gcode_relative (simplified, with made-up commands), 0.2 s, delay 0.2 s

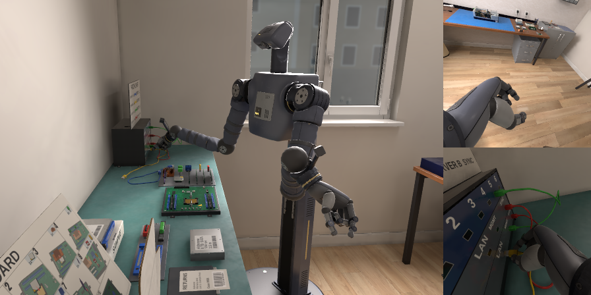R 362 -760 60, 67 -37 -64, -57 -82 -11, 0, tips 13 38 124, 17 60 125, 7 45 63, -10 43 56, -22 42 51. L 339 646 170, 37 62 -70, 92 -34 19, 17, tips 15 -24 124, 15 -69 125, 6 -43 74, -9 -40 65, -22 -39 59. Base. Camera 980 1168 577, -48 -84 -25, -87 49 1

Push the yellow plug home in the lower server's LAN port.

T1 G91 G1 X3.0 Y-1.8 Z0.5
T2 G91 G1 X0.0 Y0.0 Z0.0 A0.0 B0.0 C0.0 S16.8
